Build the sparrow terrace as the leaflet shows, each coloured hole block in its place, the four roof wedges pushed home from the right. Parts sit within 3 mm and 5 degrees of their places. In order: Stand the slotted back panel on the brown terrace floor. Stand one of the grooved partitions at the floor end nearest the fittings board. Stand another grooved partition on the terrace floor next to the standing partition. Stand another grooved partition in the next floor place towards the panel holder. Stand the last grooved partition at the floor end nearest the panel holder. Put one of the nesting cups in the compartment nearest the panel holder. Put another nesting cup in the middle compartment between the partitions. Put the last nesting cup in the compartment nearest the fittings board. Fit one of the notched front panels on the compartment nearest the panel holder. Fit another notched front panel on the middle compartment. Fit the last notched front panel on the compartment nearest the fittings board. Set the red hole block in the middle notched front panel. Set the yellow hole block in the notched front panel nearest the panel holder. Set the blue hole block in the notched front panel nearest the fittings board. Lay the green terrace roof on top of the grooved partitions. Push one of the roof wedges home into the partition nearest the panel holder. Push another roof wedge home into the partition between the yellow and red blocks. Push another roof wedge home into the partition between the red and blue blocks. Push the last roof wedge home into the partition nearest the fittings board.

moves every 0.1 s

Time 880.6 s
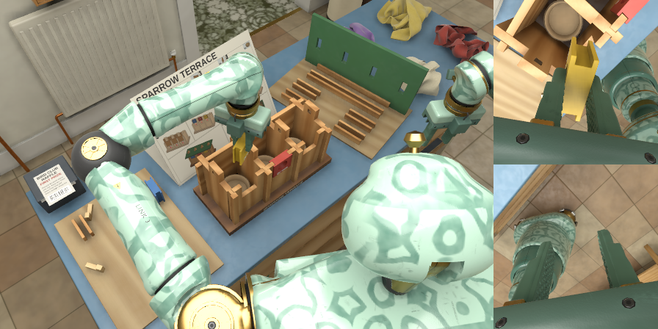C556 R612688390501600501599499512044e666638342 L497679384500600500589500455021e437629339

L545507527501513500500
L544508527501513500500
L544509528501513499500
L544509528501513499500
L543509528501513500500
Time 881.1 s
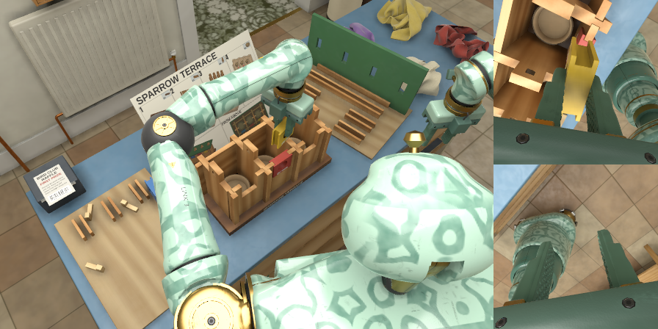C556 R612688390501600501599499512044e666638342 L522683398500600500575500434021e462633353

L543509527502513500500
L541511526502512499500
L536513524501510499500
L526518517501507500500
L515523510501505500500
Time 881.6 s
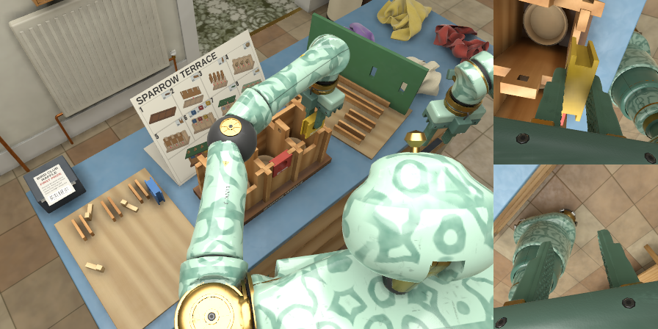C556 R612688390501600501599499512044e666638342 L541691409500600500562500421021e490640357

L505521505
L499516502
L498509500501500500500
L499503500
hold
hold
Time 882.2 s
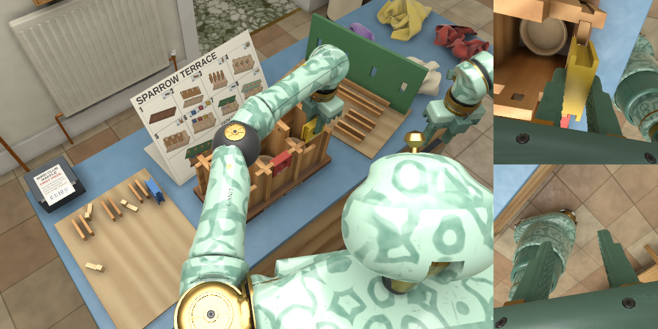C556 R612688390501600500599499512044e666638342 L541697410500600501561501420021e492645357

L499502499
L498504499
L498505499
L499505500
L500504500
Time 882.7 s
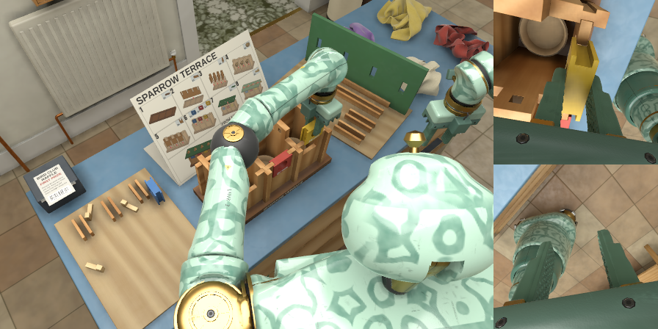C556 R612688390501600500599499512044e666638342 L541699410500600501561501421021e491646357

L500504499
hold
hold
L500499500
hold
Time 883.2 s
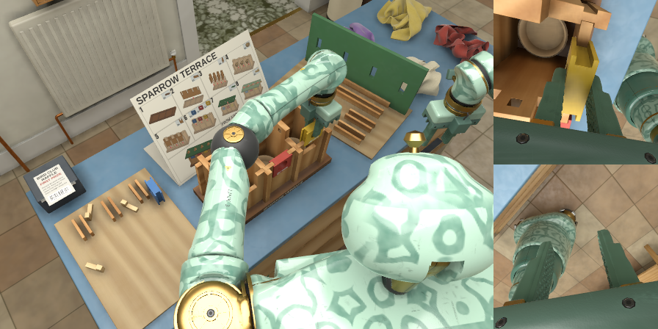C556 R612688390501600500599499512044e666638342 L541700410500600501561501421021e491647357

hold
L500507499
L500515499
L500519500
L500519500
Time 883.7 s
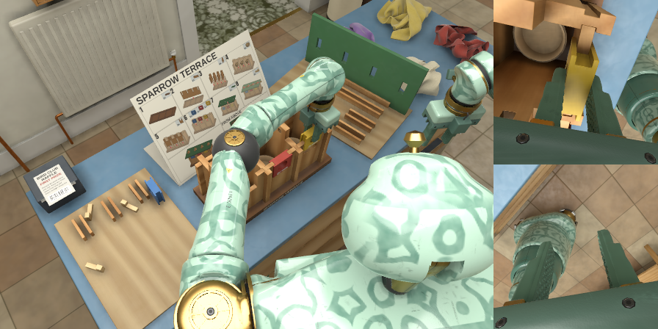C556 R612688390501600500599499512044e666638342 L541707410500600501561501421021e491650357

L500516499
L500513499500500500500
L499509500
L500507500
hold
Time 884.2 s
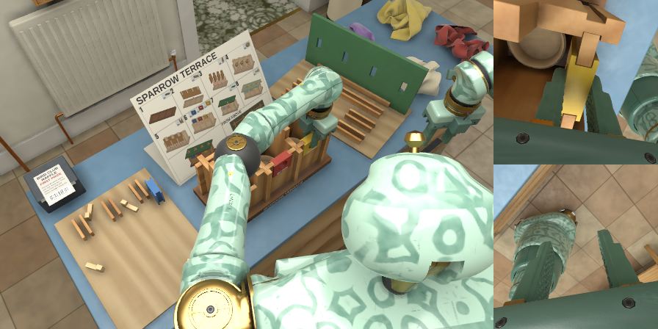C556 R612688390501600500599499512044e666638342 L541712410500600501561500421021e492654357

hold
L499500499500500500523
hold
hold
hold
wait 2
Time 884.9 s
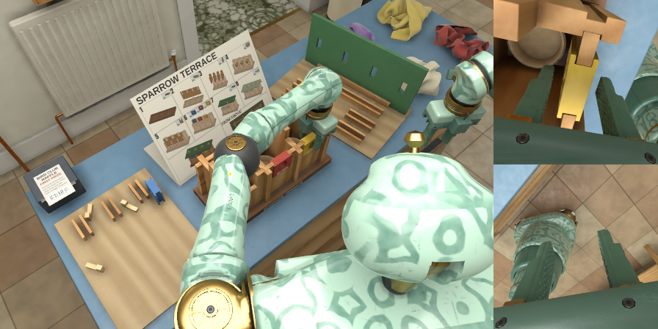C556 R612688390501600500599499512044e666638342 L541713410500600500561500421044e492654357

L500489500
L500478500
L500466499
L498458499500501500503
L491453497500504500500
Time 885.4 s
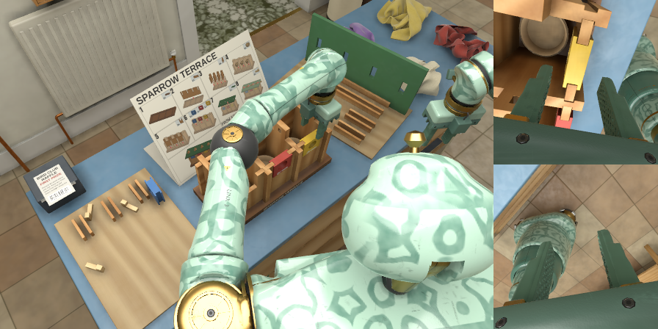C556 R612688390501600500599499512044e666638342 L540697410500600501560501420047e491647357

L482453495500507500500
L467463492500512500500
L456476490499516500500
L449489489499519500500
L447497488499520500500
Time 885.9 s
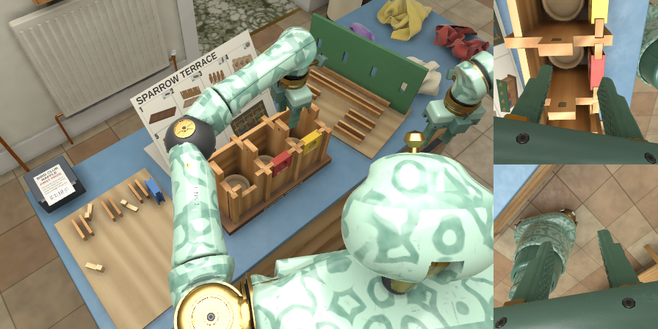C556 R612688390501600500599499512044e666638342 L519682406500600501536501407047e471639356

L446501488499520501500
L446502488499520501500
L446505488500521500500
L446508488500521500500
L447512488499521501500
